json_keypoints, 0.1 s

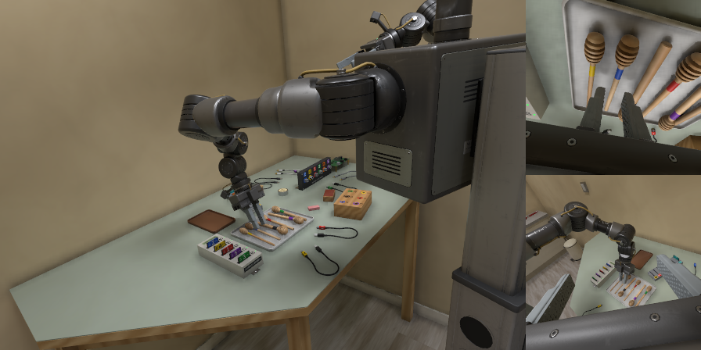R 394 -45 505, 33 88 -35, 93 -36 -4, 110. L 479 274 43, -40 -15 -90, 35 -94 0, 23. Base. Camera -371 644 543, 85 -40 -34, -46 -88 -11
{"right": {"points": [355.1, -150.8, 547.3, 334.0, -21.7, 508.3, 454.9, -69.1, 502.6]}, "left": {"points": [527.3, 291.5, 151.1, 486.7, 253.3, 42.6, 471.7, 294.1, 42.6]}, "base": [0.0, 0.0, 0.000]}

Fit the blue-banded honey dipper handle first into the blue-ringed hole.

{"right": {"points": [355.1, -151.3, 547.3, 333.9, -22.2, 508.3, 454.9, -69.6, 502.6]}, "left": {"points": [526.5, 291.6, 135.3, 486.2, 254.7, 26.6, 472.2, 292.7, 26.4]}}
